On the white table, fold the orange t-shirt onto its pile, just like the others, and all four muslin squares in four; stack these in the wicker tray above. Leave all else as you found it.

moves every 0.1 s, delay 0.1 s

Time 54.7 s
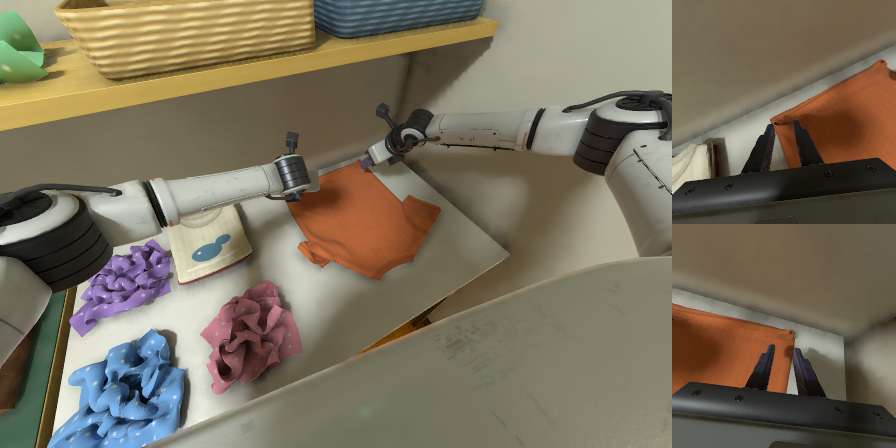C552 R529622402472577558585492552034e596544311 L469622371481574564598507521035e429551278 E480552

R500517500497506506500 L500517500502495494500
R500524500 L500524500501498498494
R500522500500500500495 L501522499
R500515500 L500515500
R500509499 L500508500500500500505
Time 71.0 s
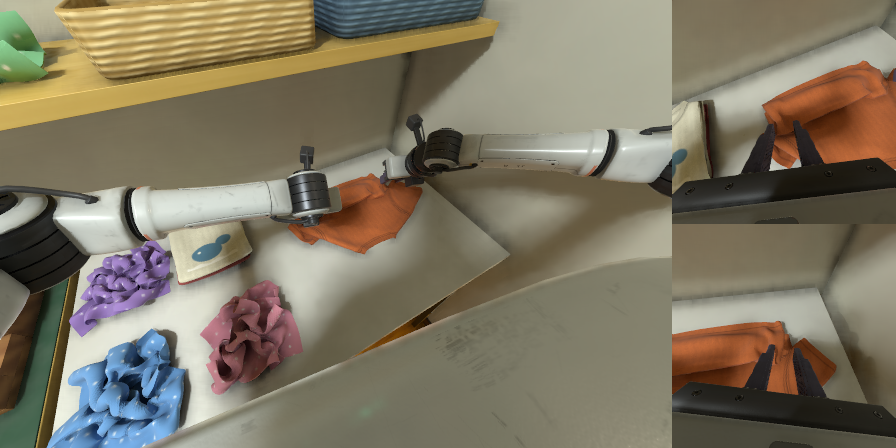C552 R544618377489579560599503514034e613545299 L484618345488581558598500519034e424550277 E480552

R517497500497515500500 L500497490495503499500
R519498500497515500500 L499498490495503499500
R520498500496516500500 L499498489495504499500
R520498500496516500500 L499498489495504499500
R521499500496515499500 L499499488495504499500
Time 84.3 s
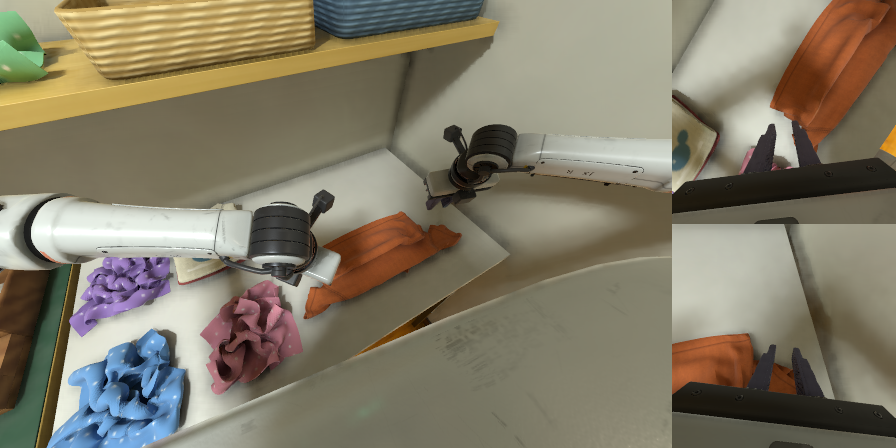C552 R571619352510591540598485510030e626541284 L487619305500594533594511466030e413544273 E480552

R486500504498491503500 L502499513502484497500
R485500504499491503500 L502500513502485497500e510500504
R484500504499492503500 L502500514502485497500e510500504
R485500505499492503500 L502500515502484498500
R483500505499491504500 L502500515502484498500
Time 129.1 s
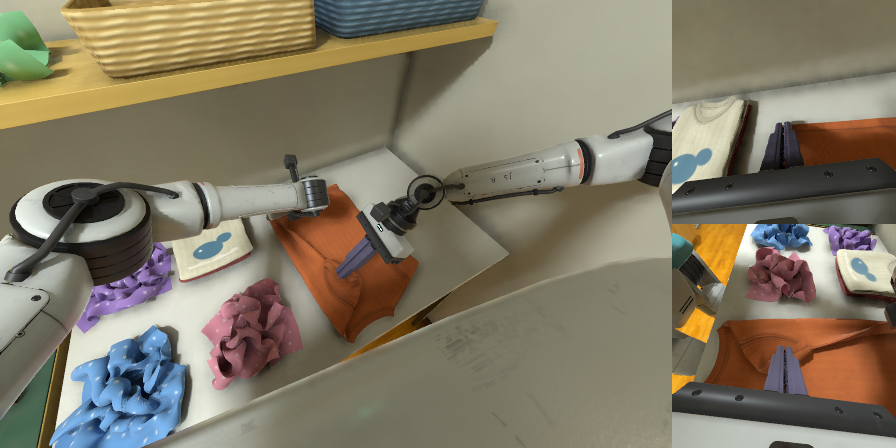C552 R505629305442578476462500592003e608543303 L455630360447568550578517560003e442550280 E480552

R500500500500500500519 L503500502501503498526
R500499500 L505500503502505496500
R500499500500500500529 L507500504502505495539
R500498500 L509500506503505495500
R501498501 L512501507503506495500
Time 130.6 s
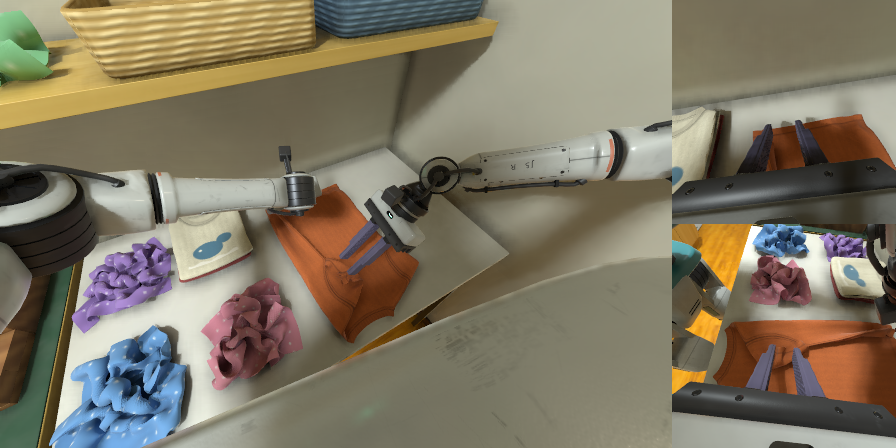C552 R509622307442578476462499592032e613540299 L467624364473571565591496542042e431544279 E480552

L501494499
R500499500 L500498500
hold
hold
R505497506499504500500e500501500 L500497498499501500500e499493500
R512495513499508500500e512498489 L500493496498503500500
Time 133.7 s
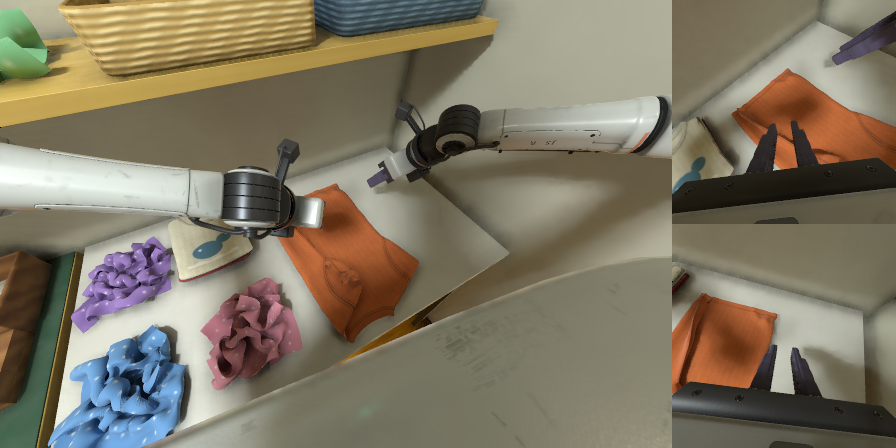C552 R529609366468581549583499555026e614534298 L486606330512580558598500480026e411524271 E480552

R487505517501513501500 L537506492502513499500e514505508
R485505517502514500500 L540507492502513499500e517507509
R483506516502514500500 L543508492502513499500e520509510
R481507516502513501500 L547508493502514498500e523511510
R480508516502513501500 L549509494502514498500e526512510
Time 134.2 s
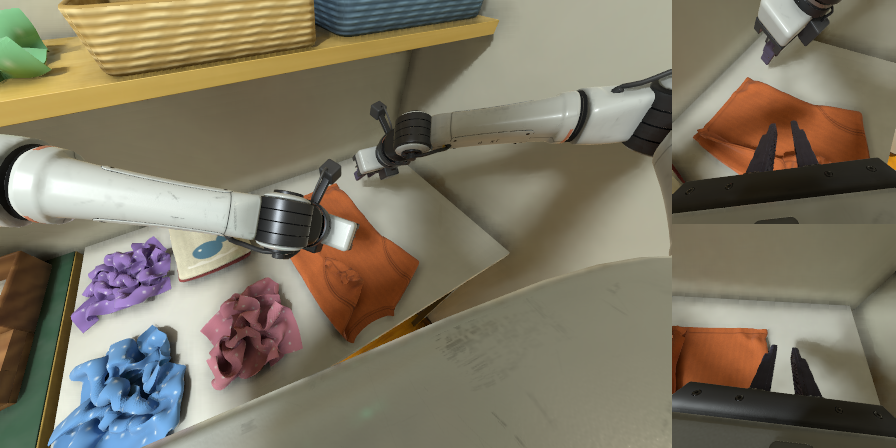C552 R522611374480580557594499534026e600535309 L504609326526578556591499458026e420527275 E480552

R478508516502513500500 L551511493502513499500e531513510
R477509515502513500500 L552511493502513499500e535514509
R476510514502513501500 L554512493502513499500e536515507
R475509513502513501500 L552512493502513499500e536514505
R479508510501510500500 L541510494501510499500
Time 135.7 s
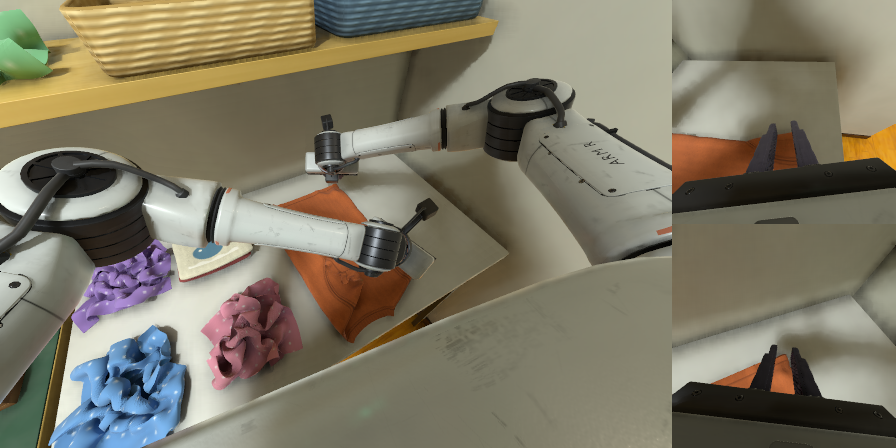C552 R502623387503577564600500495026e566544320 L550623319550574545567500426026e447544281 E480552

R499521498 L501520500e501521497
R500515500 L501515500e499517497
R500510500 L500509500e500513498
R500504500 L499504500e497510498
R500503500 L499503500
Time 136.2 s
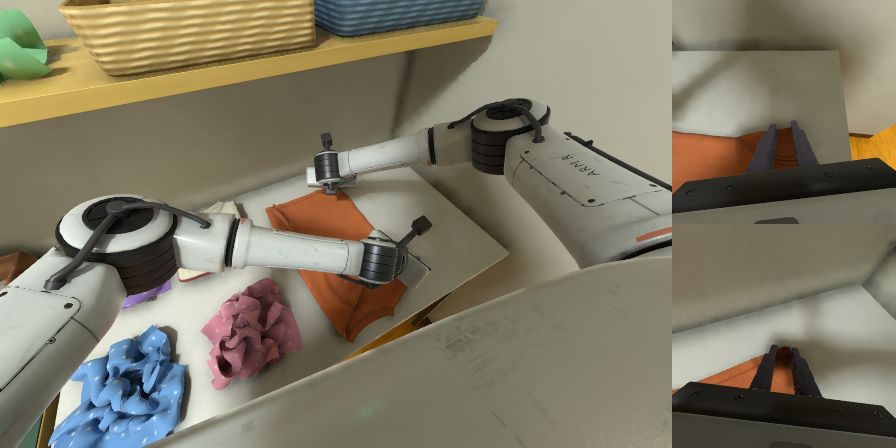C552 R501632386503576564600500495026e563549320 L551632319550574545567500426026e448555279 E480552

R500503500
hold
hold
R500503499500500500492 L499503500499500501490
L499503500499500501490
L499503500500500500490
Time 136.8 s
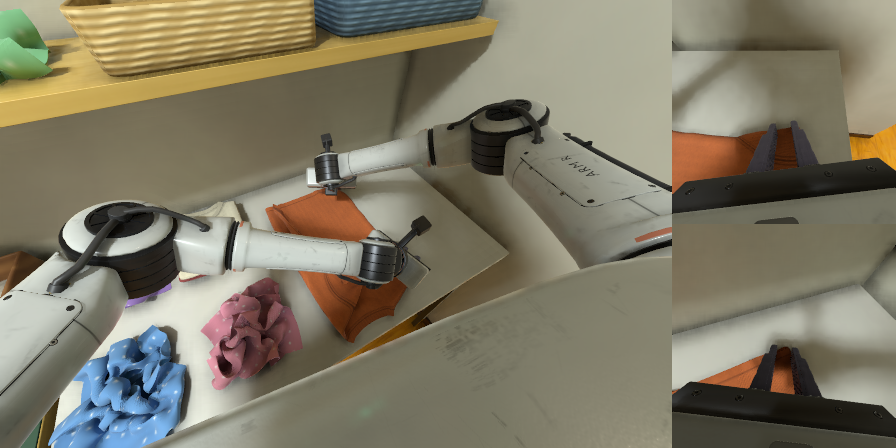C552 R501632387503576565600500495026e563550320 L551632319550574545567500426026e447556279 E480552

hold
R501503500
L500503500499500501503
R501503500499500500494 L500503500499500501495
hold
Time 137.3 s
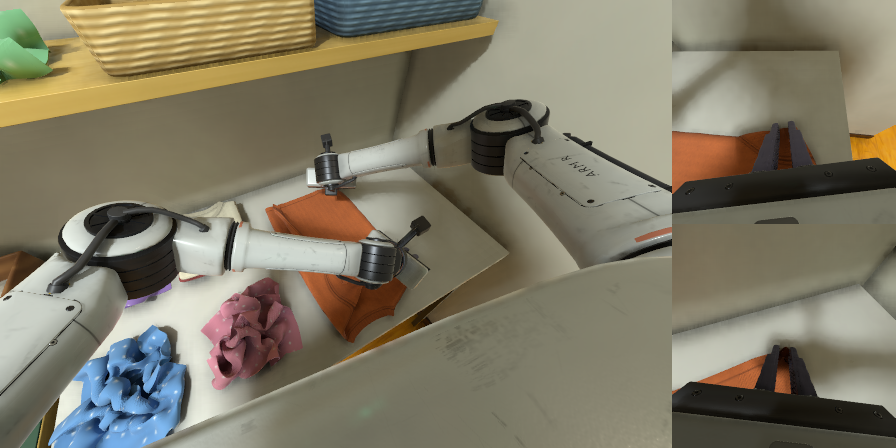C552 R501632387503576565600500496012e563550320 L551632319550574545567500426017e447556279 E480552

hold
L500503499
hold
hold
R501503500499500499495 L500503499499500500495
hold
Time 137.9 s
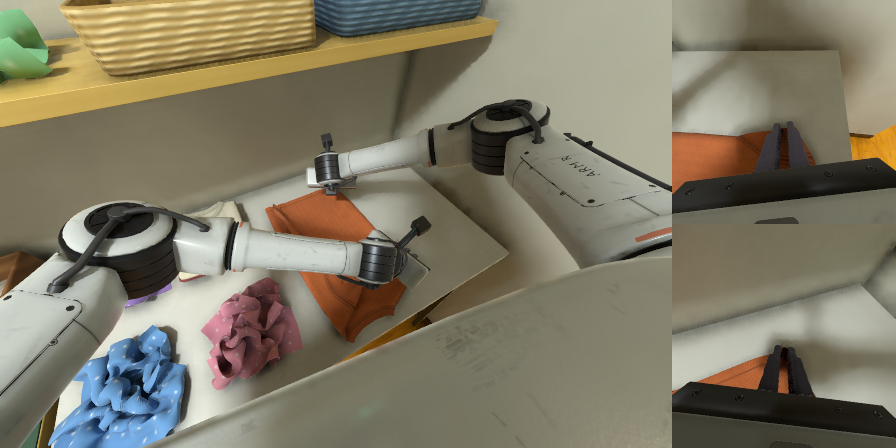C552 R501632387502576565600501496013e564550320 L551632319550574546567500426012e447556279 E480552

L500503499499500501503
hold
hold
R501503500499500500503
hold
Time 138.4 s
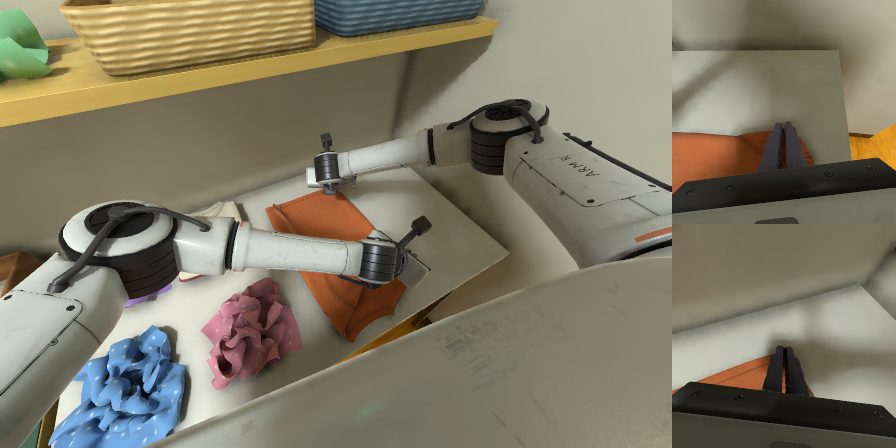C552 R501632387503576565600500496006e563550320 L551632319550574545567500426007e447556279 E480552

hold
hold
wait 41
R501503500500500500495 L500503500500500500495
L500503499
hold
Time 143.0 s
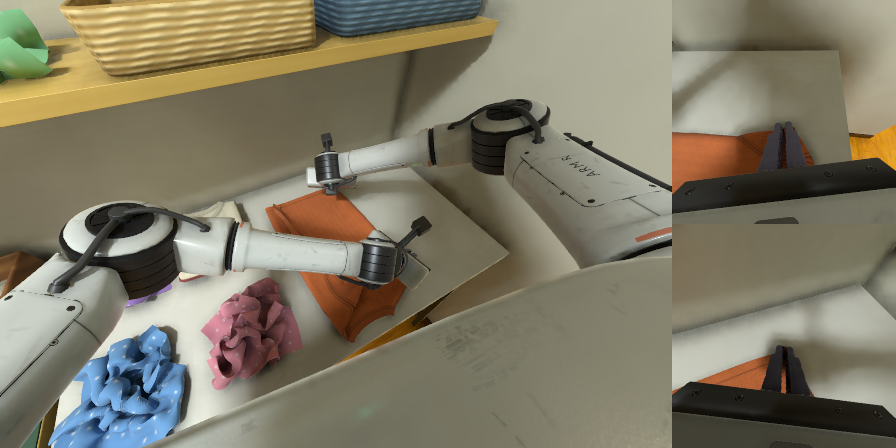C552 R501632387502576565600500496007e564550320 L551632319550574546567500426007e447556279 E480552

hold
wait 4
L501503499
hold
hold
R500500499 L499498498
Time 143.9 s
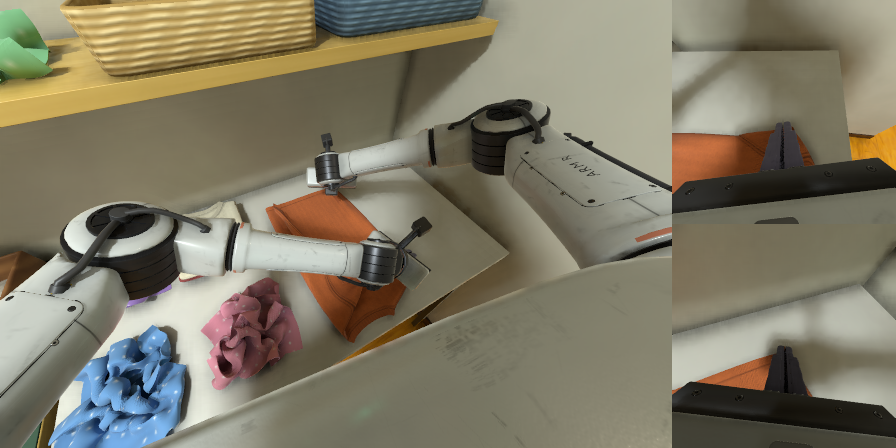C552 R501632387502576565600500496002e564550320 L551632319550574546567500426003e447556279 E480552

R499496498 L498492497
R498492497 L496486497
R497488496 L494482497
R496487496 L493482496
R495489496 L492484495
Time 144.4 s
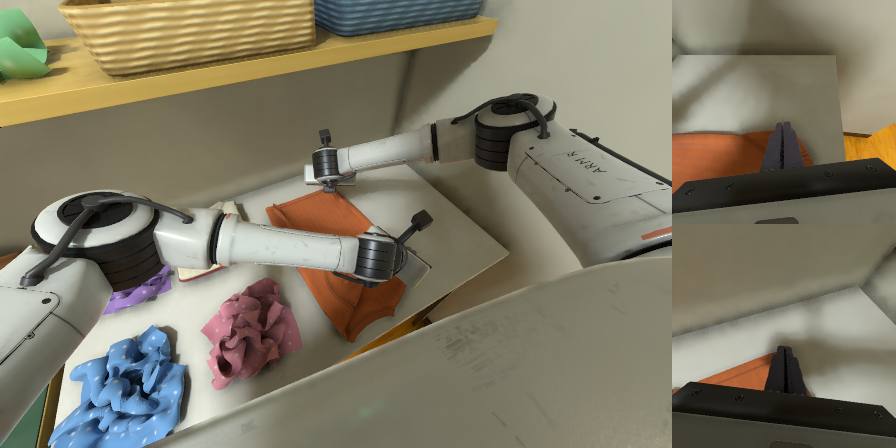C552 R500628385502576565600500496002e564548320 L548625317550574545567500426003e444553279 E480552

R495491495e496492501 L491486495e490488501
R494492495 L491488495e491487501
R493492494 L489489494e489490500
R492492494 L487490494
R492492494 L486491492
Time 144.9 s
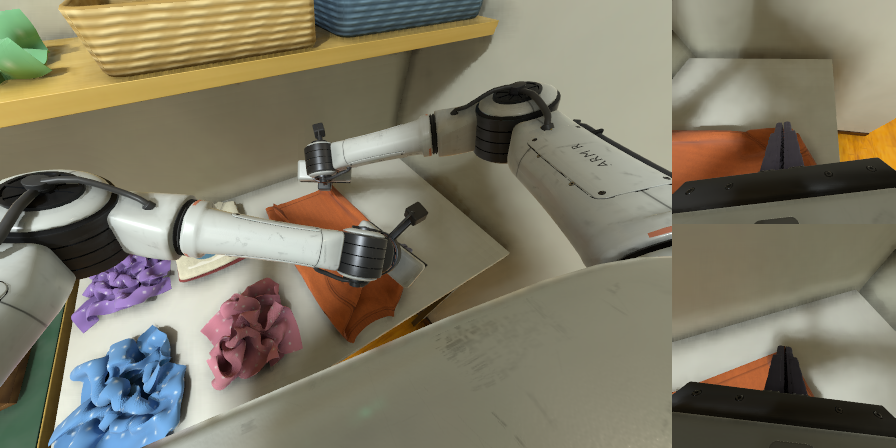C552 R496623382502576565600500496002e563545320 L543618314550574545567500426003e438547280 E480552

R492494493 L485492491
R491494493 L484492492
R490495493 L484494492
R489498493500502500500 L484497491499502500500
R490500493500504500500 L484500491500504500500e483491496
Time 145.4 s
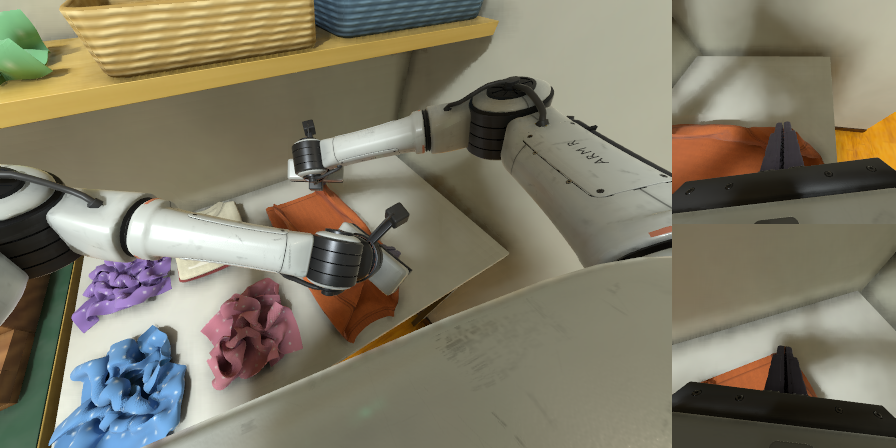C552 R491620378503576565600500495002e559543320 L534614310550574545567500426003e429544279 E480552

R490501494500507500500 L485502491500508500500e482490495
R491502495500509500500 L485504491500510500500
R490505493500510500500 L484506491499511500500
R491506493500510500500e475503495 L485508491499512500500
R492506494500510500500 L486509492500512500500
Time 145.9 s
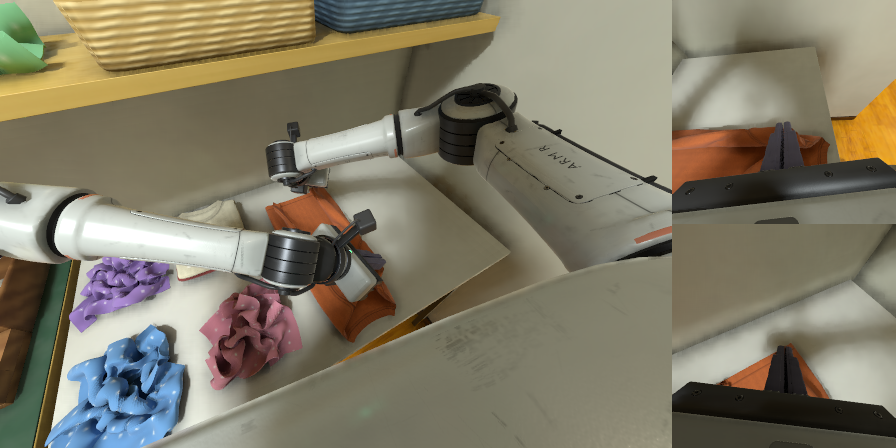C552 R486620375511577563598500482002e549545319 L526614305556574537556500417003e418539275 E480552

R492507495500509500500 L486511492500510501500
R492509495500505500500 L487512492500506501500
R493508496 L488511493
R494510497 L489513493
R495511497 L489514494
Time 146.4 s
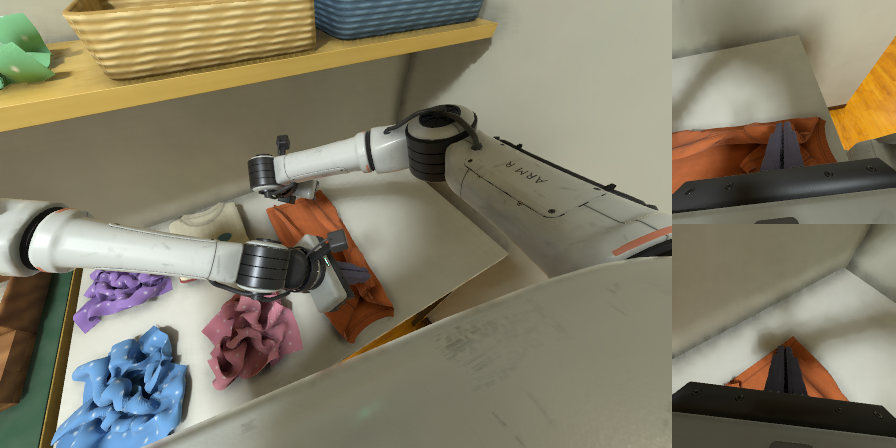C552 R482626372519577561595500470002e539550317 L519622301560574529543500410003e411540272 E480552

R496509498 L491512496
R497506499 L495509497
hold
hold
L500500500
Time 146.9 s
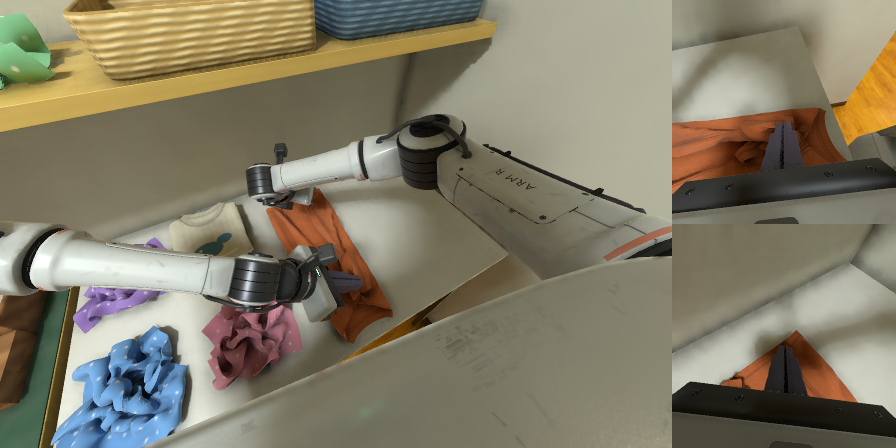C552 R480630371519577561595500470002e536552316 L515627299560574529543500410003e407545270 E480552

hold
hold
R501497501 L503496501
R503494502 L506490503
R504491503 L510486505e510484507
R505490503 L512485506
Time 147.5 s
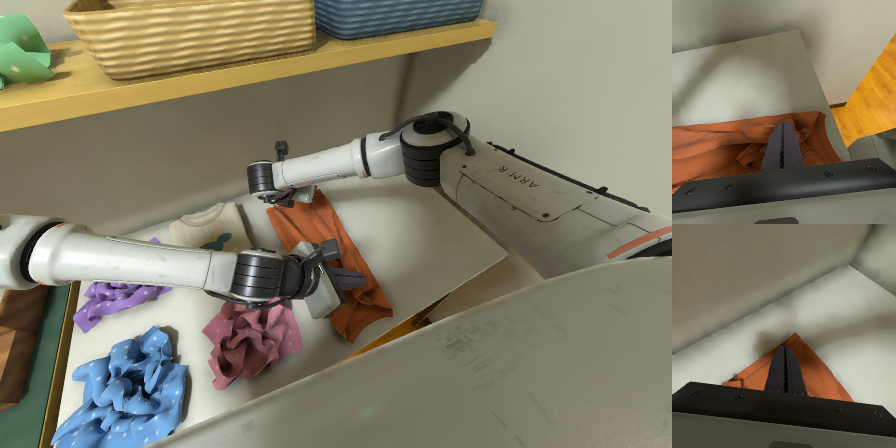C552 R481628372519577561595500470002e537551316 L517624300560574529543500410003e408543271 E480552

R507490504 L514486506
R507491505 L515488507
R507493506500497499500 L516491508500496499500
R508494506500493499500 L516492509500492499500e513507506
R509495506500491500500 L517494511500490500500
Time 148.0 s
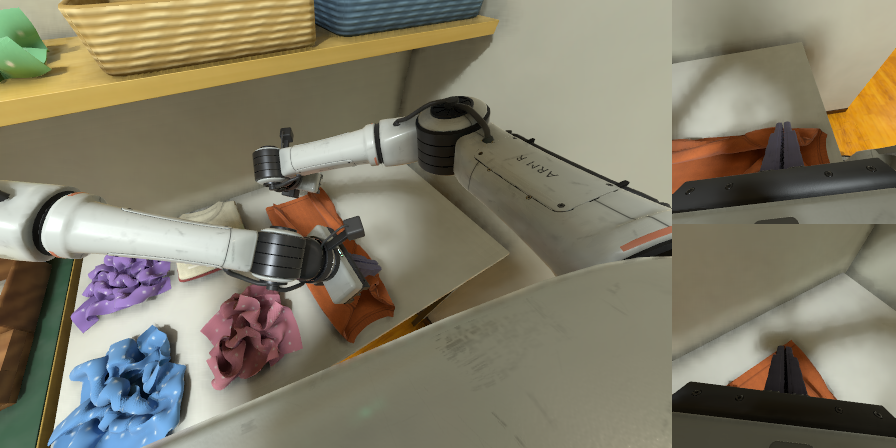C552 R485622375517576562596500474002e542548318 L525617303559574531547500412003e415537274 E480552

R510496507500491501500 L519495511500489500500
R511496508500490500500 L519496510501489500500
R511497508500490500500 L518497511501489500500
R510499507500492500500 L517498510500491500500
R510500507500494500500 L516501509500493500500
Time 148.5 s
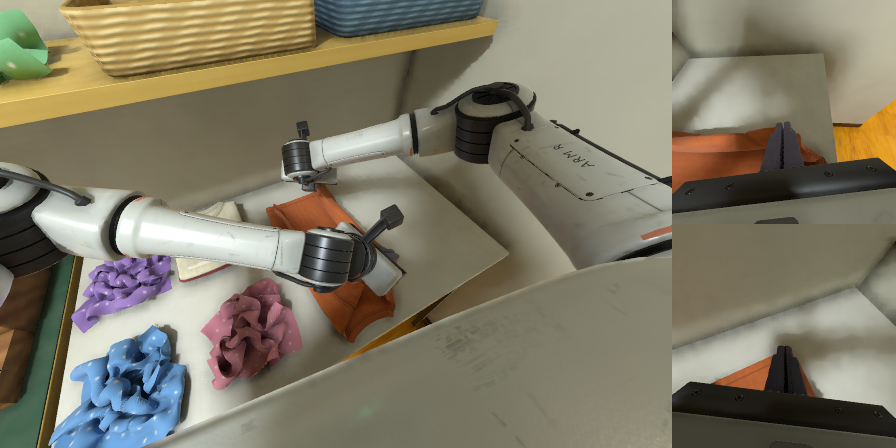C552 R490621378506576564599500490002e555545320 L534615309552574542562500422003e427543278 E480552

R510502508 L515503509e520503504
R511504507e509498500 L515507509
R511507507 L515510508
R510508507 L514513507
R511513507 L513517507
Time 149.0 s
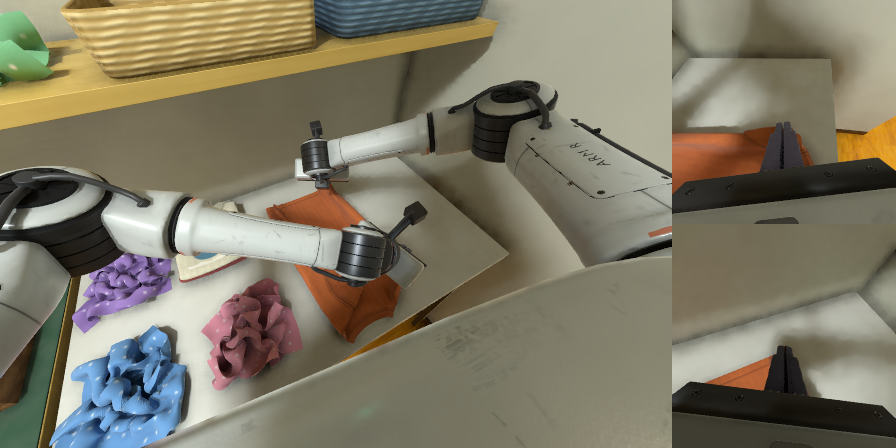C552 R496623382503576564600500495002e561544320 L544619314549575545567500426003e438546280 E480552

R510513507 L513518507
R508511505 L510515505
R505507503 L506511503
R502504502 L502506502
L501502500
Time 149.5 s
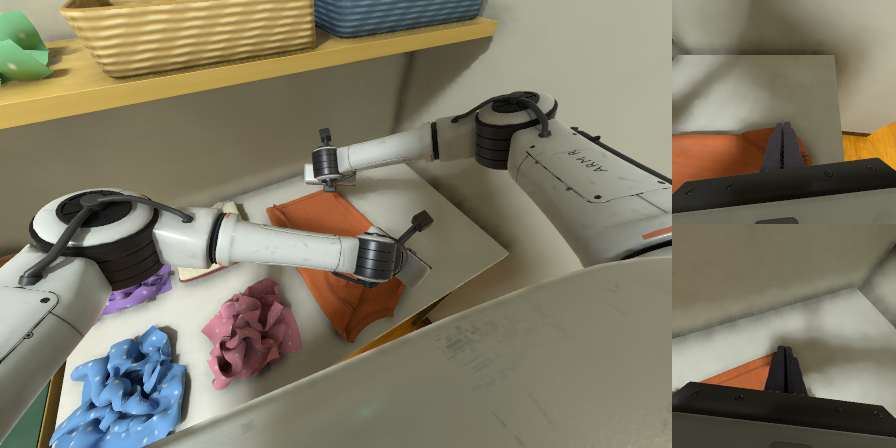C552 R501629385503576565600500495002e564547320 L549627317550574545567500426003e444553280 E480552

L500500500500499500500
hold
hold
R498497498 L498497498
R496495497 L494494496
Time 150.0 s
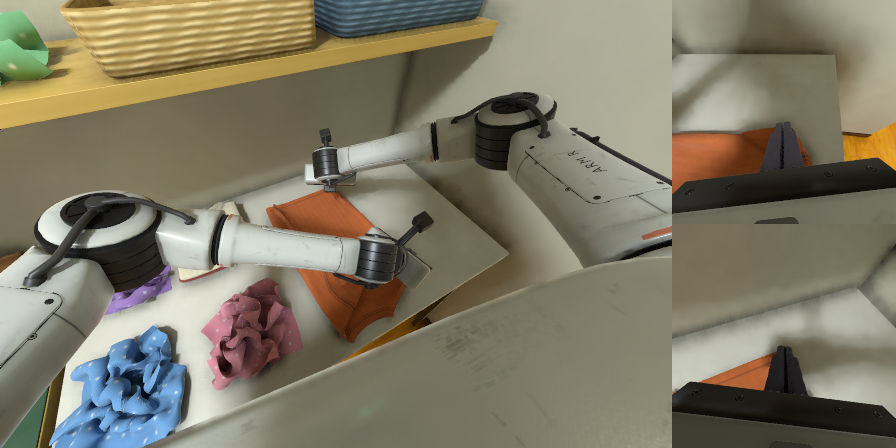C552 R501629385503576564600500495002e564547320 L549627317549574545568500426003e445553279 E480552

R494493496 L490492494
R492492495 L488491493
R491491494 L487491492
R490491494 L486493492
R490491493 L486493491e485493499
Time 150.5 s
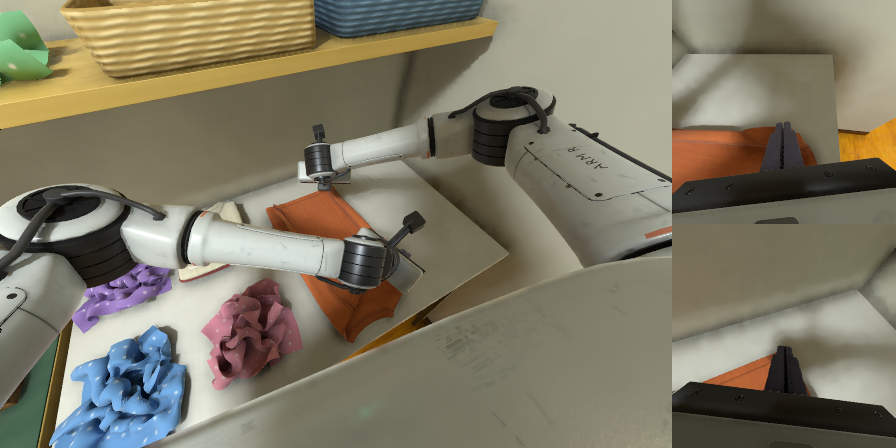C552 R496624382503576565600500495002e562546320 L543622313549574545568500426003e438551279 E480552

R489492492 L486494491e486492499
R488492492 L485495491e484495498
R487493492 L485496490e484497497
R487496492500502500500 L486497491500503500500e484494497
R487499492500504500500 L487500491500505500500
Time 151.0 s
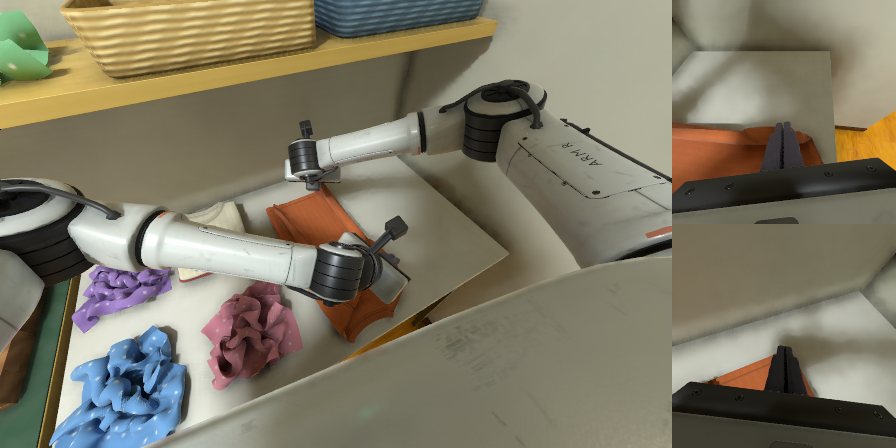C552 R490620378503576565600500495002e558544320 L534619308550574545567500426003e430548278 E480552

R487502491500507500500 L488502492499509500500
R487503491500511500500e471503496 L488503492499512500500
R487506491500512500500 L488505492500514500500
R487508491500511500500 L489506492500514500500
R488509492500509500500 L490506493499510500500
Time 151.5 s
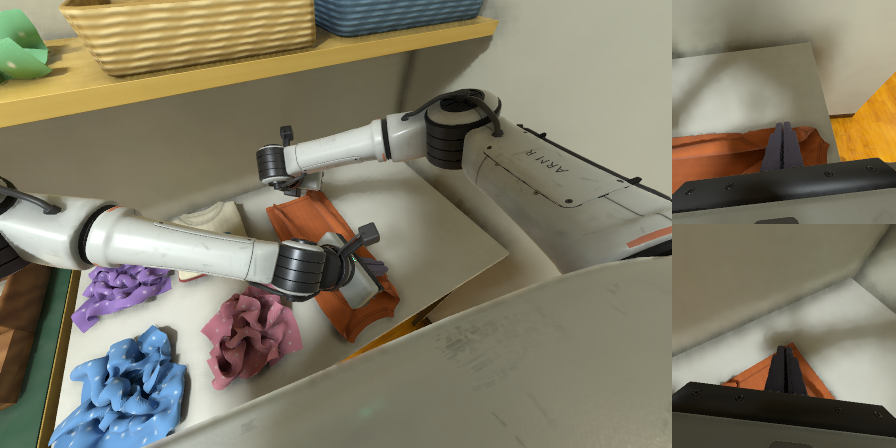C552 R483622373515577563597500477002e545546319 L528621304558574534551500414003e420543276 E480552

R489509493500506500500 L490506494500506500500
R489511493500503500500 L490509494500504500500e494498497
R490512494 L491510495
R493511496 L494508497
R495508497 L496506498
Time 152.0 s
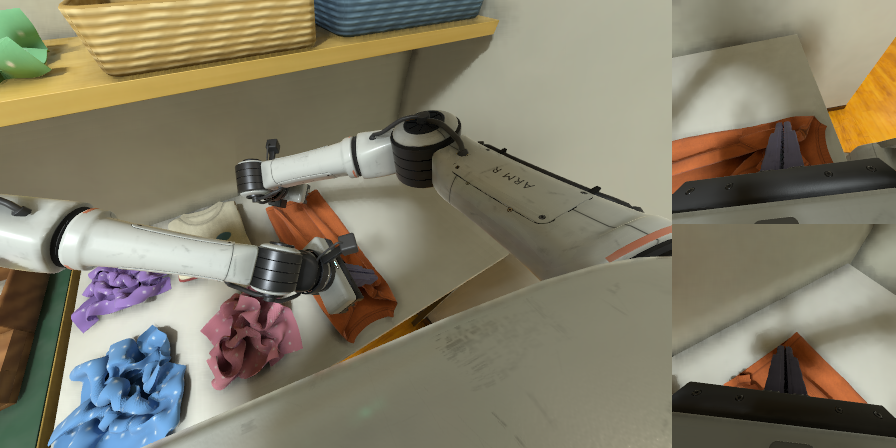C552 R477627370520577561595500469002e533551315 L523624301561574529543500410003e415541274 E480552

L498504499
hold
hold
hold
R500500500500500500514 L500499500500500500514
R500500500500500500513 L500499500500500500513
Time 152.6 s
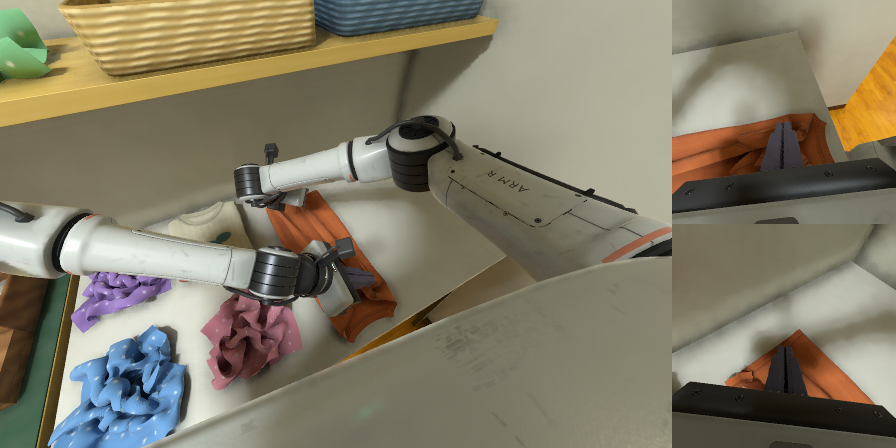C552 R476629369519577561595500470002e532552314 L522626300561574529543500410003e414542274 E480552

hold
hold
hold
L500500500500500500497
L500500500500500500492
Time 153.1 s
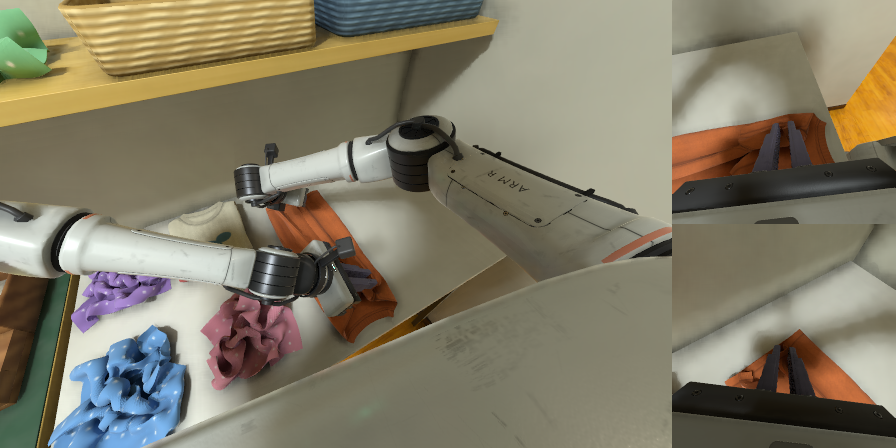C552 R476629369519577561595500470015e532552314 L522626300561574529543500410013e414542274 E480552

hold
R500499500500500500515 L500500500500500500525
L500499500
R500499500
hold
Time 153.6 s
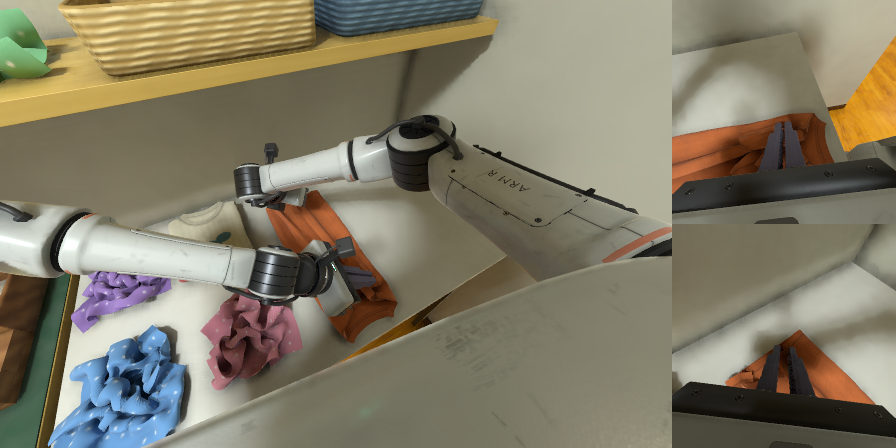C552 R476629369519577561595500470015e532552314 L522625300561574529543500410013e414542274 E480552

hold
hold
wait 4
R500489500 L497489499
R500478500 L494478497
R500475500500498500500 L490475495500498501500e491477495
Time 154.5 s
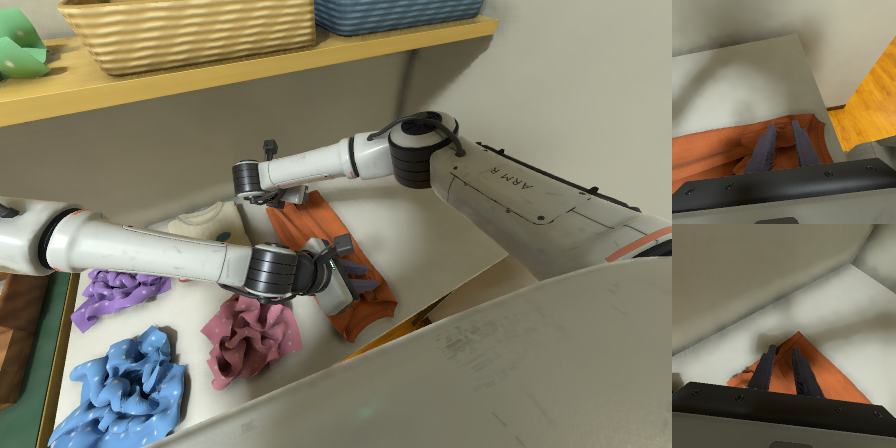C552 R476625369519577561595500470030e533551314 L521622300561574529543500410030e413540273 E480552

R500478500500495500500 L487478495499497501500e488479493
R501483502499490500500 L483483499499494501500e488485492
R501489503498486499500 L478488503499492501500e485489490
R503492503498484500500 L474491508499491501500e485489489
R505493504498484500500 L470493512498490502500e485489488
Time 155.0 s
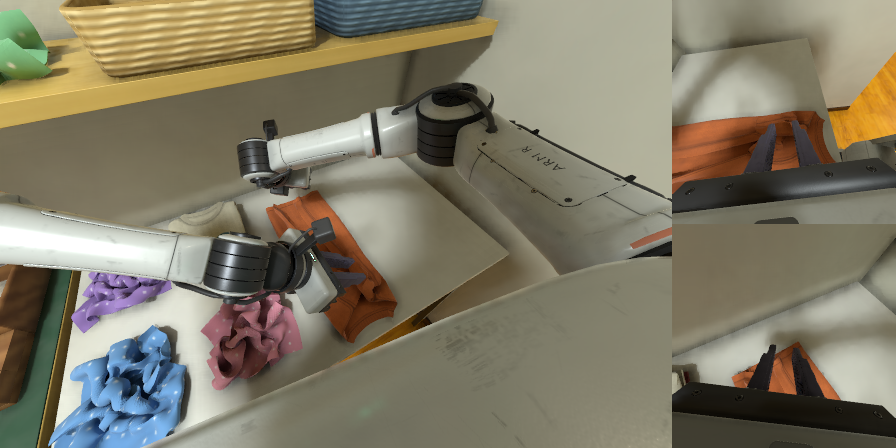C552 R476616370509578563599499487030e540544318 L511612300556576534552500415030e406531269 E480552

R507494505499485500500 L468494515498491502500e483488486
R507495504499484500500 L466494519498491502500e485487486
R507495505498484500500 L465495522499490502500e487487487
R508497505498485500500 L466496524499490502500e491488489
R508498504499484500500 L467497525499491502500e492490490
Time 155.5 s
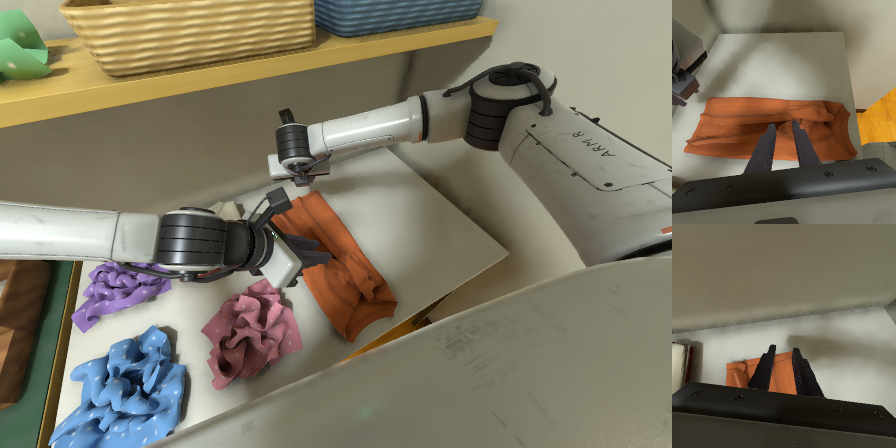C552 R480613372490579560598499518030e557539320 L493609310546578541567499426030e397524262 E480552

R507498504499484500500 L469498526499491502500e495491493
R506498503498485500500 L473499526498490502500
R505499502498485500500 L477499526498490502500
R503500502499484500500 L480500526500492501500
R502501502500484500500 L483501526501493500500e502501502
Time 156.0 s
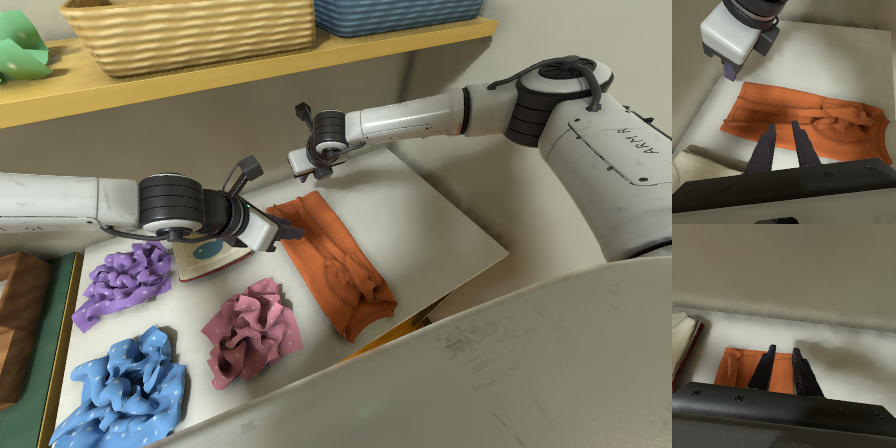C552 R483612374474580553590500543030e571538320 L479608323537581546578499438030e395520259 E480552

R501502501500484500500 L484502525501492500500
R501502502500484500500 L485503525501492500500
R501503502500484501500 L484504526501493500500
R500504502500484501500 L484505526501493500500
R500504502501484501500e506501499 L484506526501493500500e507505507
